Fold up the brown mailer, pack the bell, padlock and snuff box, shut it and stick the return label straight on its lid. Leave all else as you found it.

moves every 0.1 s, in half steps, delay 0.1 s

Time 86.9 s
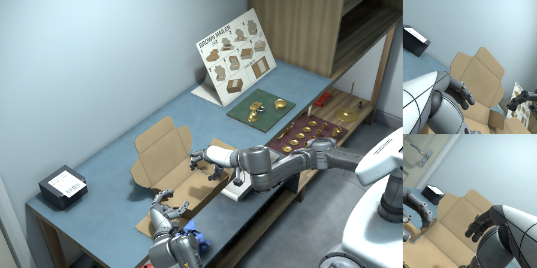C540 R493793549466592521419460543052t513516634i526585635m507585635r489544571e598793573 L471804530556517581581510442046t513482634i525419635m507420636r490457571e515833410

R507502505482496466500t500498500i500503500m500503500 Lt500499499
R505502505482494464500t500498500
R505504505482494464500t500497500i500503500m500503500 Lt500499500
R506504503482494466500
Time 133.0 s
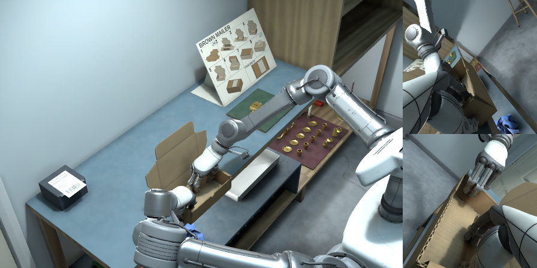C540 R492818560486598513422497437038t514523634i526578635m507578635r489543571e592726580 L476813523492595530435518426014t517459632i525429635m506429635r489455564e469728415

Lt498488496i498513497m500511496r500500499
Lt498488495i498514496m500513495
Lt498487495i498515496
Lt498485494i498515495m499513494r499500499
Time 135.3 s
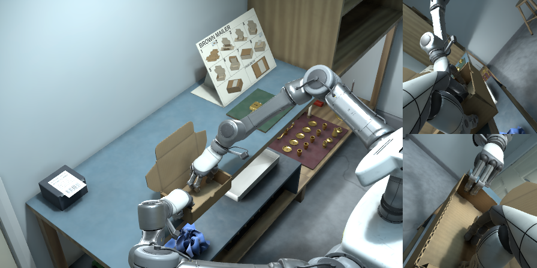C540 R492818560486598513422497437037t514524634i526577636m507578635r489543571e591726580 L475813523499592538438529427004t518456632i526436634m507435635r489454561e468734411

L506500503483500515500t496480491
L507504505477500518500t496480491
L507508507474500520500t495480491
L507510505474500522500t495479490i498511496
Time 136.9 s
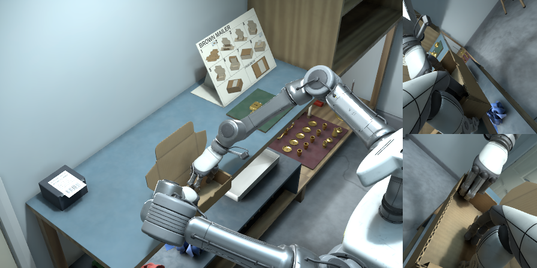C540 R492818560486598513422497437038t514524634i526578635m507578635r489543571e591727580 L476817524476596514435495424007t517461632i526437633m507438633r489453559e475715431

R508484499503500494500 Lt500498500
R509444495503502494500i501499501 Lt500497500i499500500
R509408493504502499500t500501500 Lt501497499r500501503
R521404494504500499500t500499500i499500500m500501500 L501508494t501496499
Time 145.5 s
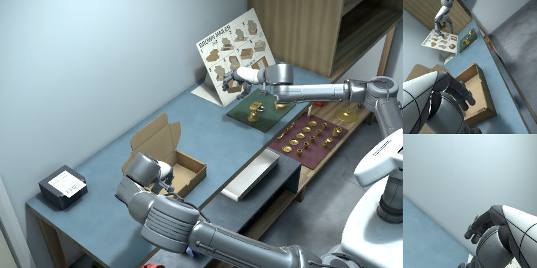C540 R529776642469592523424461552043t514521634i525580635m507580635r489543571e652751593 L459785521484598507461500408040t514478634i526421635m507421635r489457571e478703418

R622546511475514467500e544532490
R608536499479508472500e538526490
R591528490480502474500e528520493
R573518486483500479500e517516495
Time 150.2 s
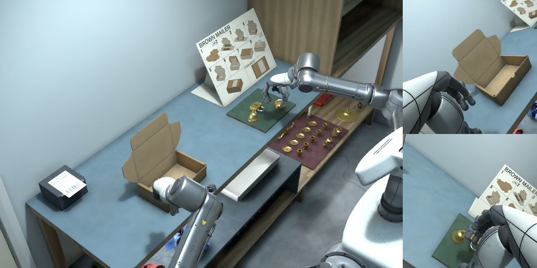C540 R564789642498600501422498563043t514521634i525580635m507580635r489543571e664757590 L467780502491599514554517417041t514478634i526421635m507421635r489457571e471773394

L501498496
hold
L496500497
hold
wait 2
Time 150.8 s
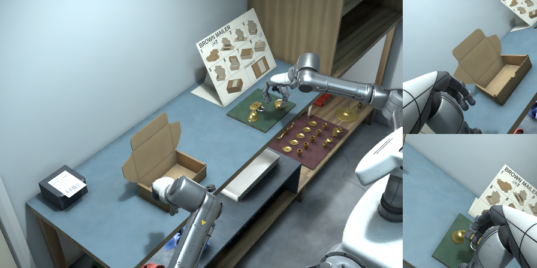C540 R564789642498600501422498563043t514521634i525580635m507580635r489543571e664757590 L467780502491599514554517417041t514478634i526421635m507421635r489457571e471773394

B503500500
B512500500
B525500500
B536500500
L493506503 B542500501
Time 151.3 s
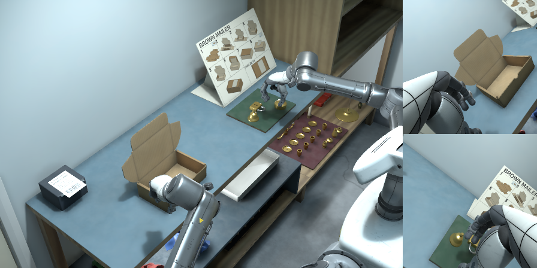C540 R559788646498600501422498563043t514521634i525580635m507580635r489543571e657757596 L462779505490598514554517417041t514478634i526421635m507421635r489457571e464774400

B541500501
B534500501
L508492491 B522500500
hold
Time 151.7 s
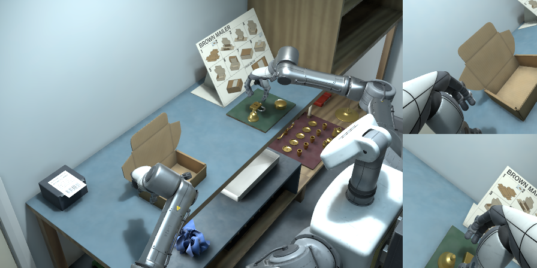C540 R545790656499600501422499562043t514521634i525580635m507580635r489543571e646757604 L449781516491599514554517418041t514478634i526421635m507421635r489457571e454773408

hold
hold
hold
hold
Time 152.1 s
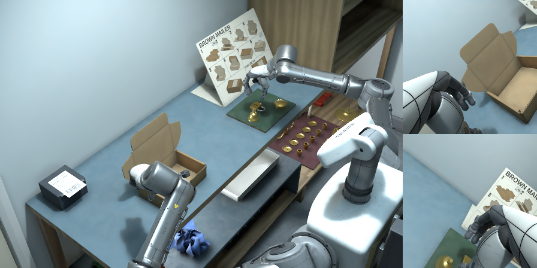C540 R546788656498600501422498562043t514521634i525580635m507580635r489543571e646757605 L449779516490598514554517418041t514478634i526421635m507421635r489457571e453773408

hold
hold
hold
hold
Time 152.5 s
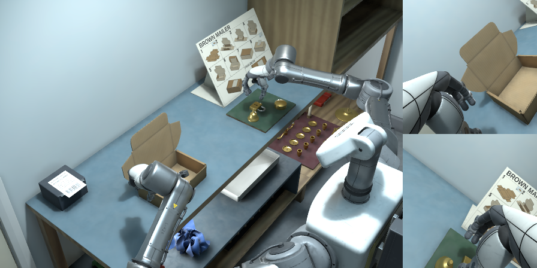C540 R545789656498600501422498562043t514521634i525580635m507580635r489543571e646757605 L449780516491599514554517417041t514478634i526421635m507421635r489457571e453774408

hold
R498534500
R498568500
R500588500
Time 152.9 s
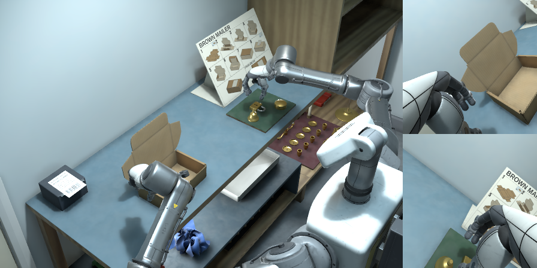C540 R545794656499600501422498562043t514521634i525580635m507580635r489543571e646760604 L448780516491599514554517418041t514478634i526421635m507421635r489457571e453774408

R502582500
R500560498
R501536496
R501516496
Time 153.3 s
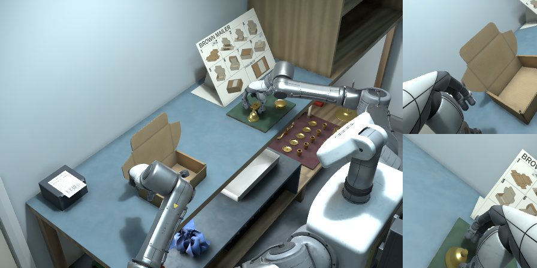C540 R545809657498600501422498562043t514521634i525580635m507580635r489543571e646767603 L449780516491599514554517417041t514478634i526421635m507421635r489457571e453774408

hold
hold
Rt500502500i500499500m500499500
Rt501505500i500495500m500496500
hold
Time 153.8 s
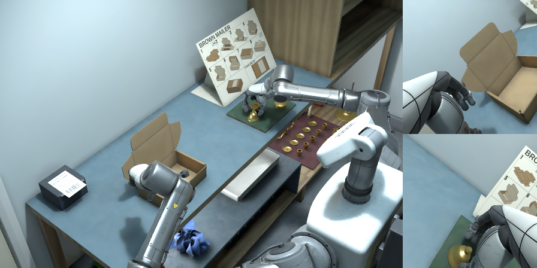C540 R545810657498600501422498563040t514523634i525579635m507579635r489543571e646767603 L449780516491599514554517417041t514478634i526421635m507421635r489457571e453774408

Rt501504500i500495500m500496500
Rt500503500i500495500m500496500
Rt500503500m500496500
Rt500503500i500495500m500496500
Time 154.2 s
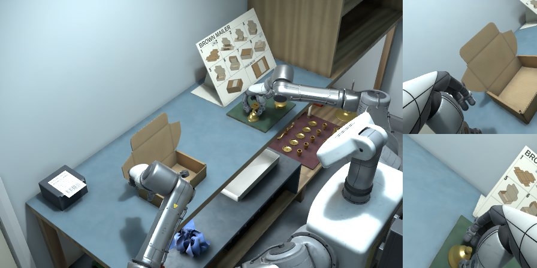C540 R545810657498600501422498562029t515527634i525572635m507574635r489543571e646767603 L449780516491599514554517417041t514478634i526421635m507421635r489457571e453774408

Rt500503500i500495500m500496500
Rt500503500i500495500m500496500
Rt501503500i500495500m500496500
Rt501504500i500495500m500496500
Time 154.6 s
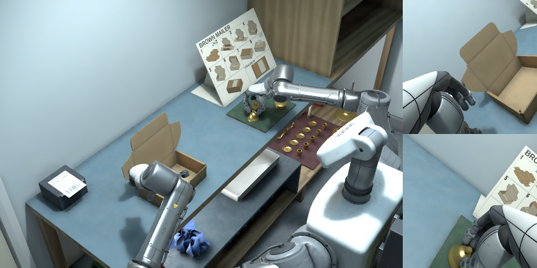C540 R545810657498600501422498562020t515531634i525566635m507569635r489543571e646767603 L449780516491599514554517417041t514478634i526421635m507421635r489457571e453774408

Ri500495500m500496500
Rt501503500i500495500m500496500
Rt501503500i500495500m500496500
Rt501504500i500495500m500501500
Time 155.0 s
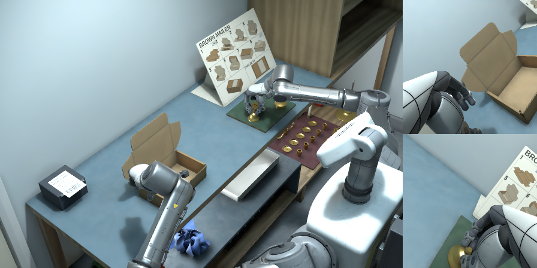C540 R545810657498600501422498562012t516534634i526560636m507565635r489543571e646767603 L449780516491599514554517417041t514478634i526421635m507421635r489457571e453774408

Ri500494500
R502496498t501505500
R500484498t501505500i500499499
R500468498t500505499i499495498m500498499
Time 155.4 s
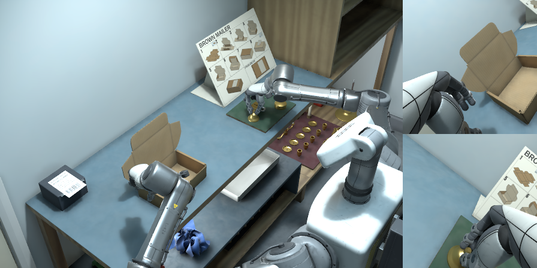C540 R545809657498600501422498563008t516537635i526557636m507566635r489543571e646767603 L449780516491599514554517417041t514478634i526421635m507421635r489457571e453774408

R500442498t501513495i498491496m500493497r500500498
R502424498t502521491i497488495m499488495r500500497
R500414498t502521491i497489496m499489496r500500497
R501420496t499494502i500502501m500505503r500500502
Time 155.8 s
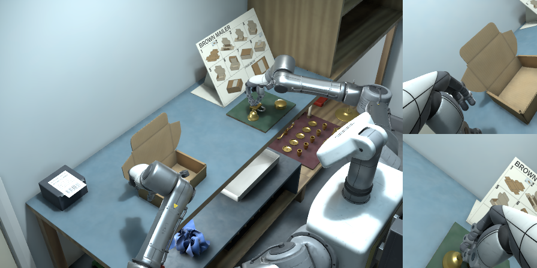C540 R545796657498600501422498563000t518546632i526553635m506556631r489543568e646761604 L449780516490599514554517418041t514478634i526421635m507421635r489457571e453774408

R501448496t499496503m501505505
R500478498t499498503m501502504
Rt500503501
Rt501504500m500494500
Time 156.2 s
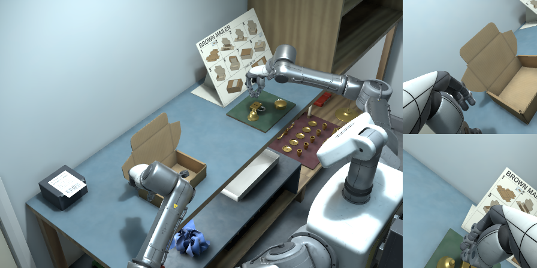C540 R545789657498600501422498562000t517543635i526555636m507559636r489543571e645758605 L449780516491599514554517417041t514478634i526421635m507421635r489457571e453774408

Rt501509497i499496498m500496498r500500499
Rt502518493i497491497m499492496r500500497
R502504500t501513495i498495498m499497497
R501514506t498494500i502512502m500512501r500500499
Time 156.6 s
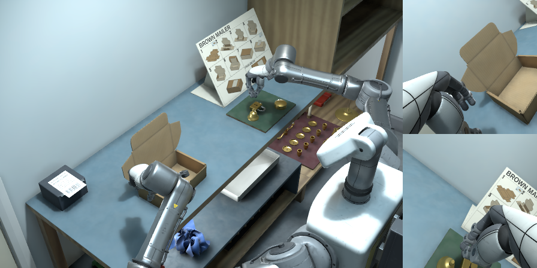C540 R545789657498600501422498562000t518547634i525556636m506554634r489543569e645758605 L449780516491599514554517417041t514478634i526421635m507421635r489457571e453774408

R501522508t496476501i503525501m500523502r500500502
R499524504t495470501i500526500m500526502r500500503
R500524500t496474500i499519498m500519500
R500524498t498486499i498511498m500513499
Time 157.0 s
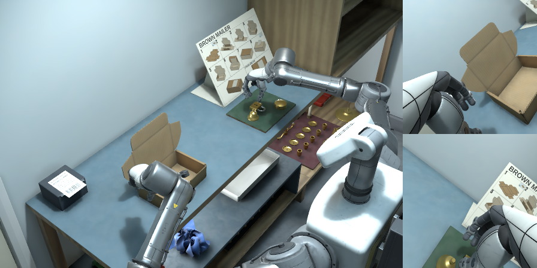C540 R545795659499600501422498562045t513520635i526582636m506581636r489543571e645761605 L449780516491599514554517417041t514478634i526421635m507421635r489457571e453774408

R501524496
R503524496m500503500
R501528496
R500536498
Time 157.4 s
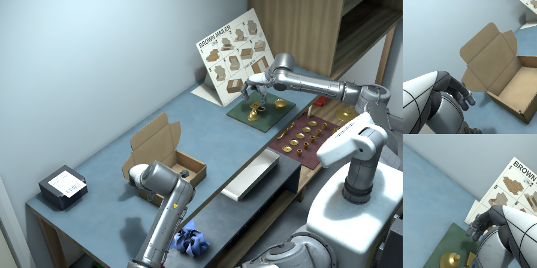C540 R545801658498600501422498562057t513514634i526588635m506588635r489543571e645763604 L449780516491599514554517417041t514478634i526421635m507421635r489457571e453774408

R500544498
R502546498
R500542498e496518497
R501538496
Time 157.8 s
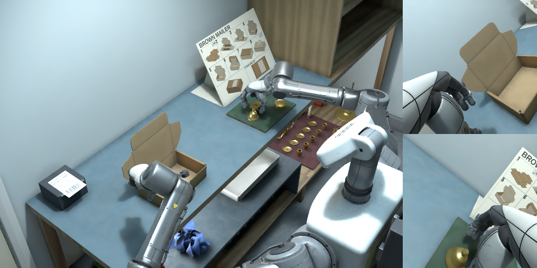C540 R545810659499600501422498563057t513514634i526588635m506588635r489543571e645768603 L449780516491599514554517417041t514478634i526421635m507421635r489457571e453774408

R501526496
hold
hold
hold
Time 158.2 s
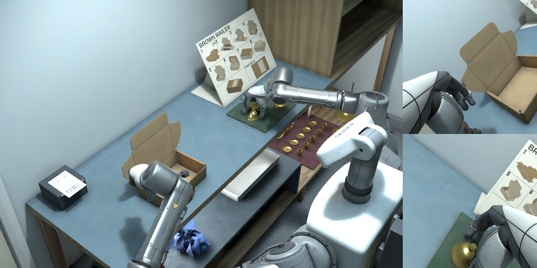C540 R545814658498600501422498562057t513514634i526588635m506588635r489543571e646769603 L449780516491599514554517417041t514478634i526421635m507421635r489457571e453774408

Rt501504500i500496500m500497500
R500498498t501506500i500495500m500495500
Ri500495500
Rt501504500i500495500m500495500
Rt500503500i500496500m500495500
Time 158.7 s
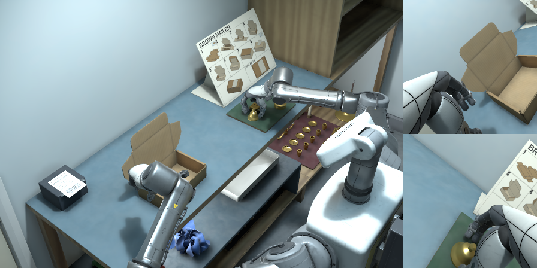C540 R545814659498600501422498562046t514520634i526582635m506582635r489543571e646769603 L449780516491599514554517417041t514478634i526421635m507421635r489457571e453774408

Rt500503500i500496500
Rt500503500i500496500m500495500
Rt501503500i500496500m500496500
Rt501503500i500496500m500496500
